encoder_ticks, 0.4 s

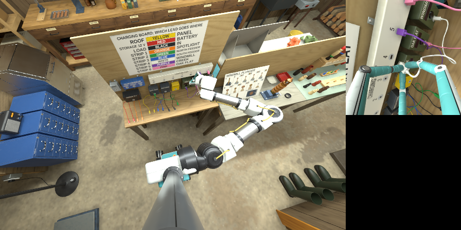R joints 111 77 -113 132 52 -63 -102, 616 -343 262, 69 -1 -73, -71 23 -67, 8, tips 0 -5 196, 12 4 198, -12 5 198. Torso joints 428. Base. Camera 38 -24 1048, 37 -9 -93, -24 -97 0
3312,2924,762,3545,2640,1333,893,8,0,-5,196,12,4,198,-12,5,198,428,0,0,2048

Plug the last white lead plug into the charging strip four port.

3268,2924,735,3517,2522,1419,790,8,0,5,192,-11,-7,188,11,-7,188,428,0,0,2048
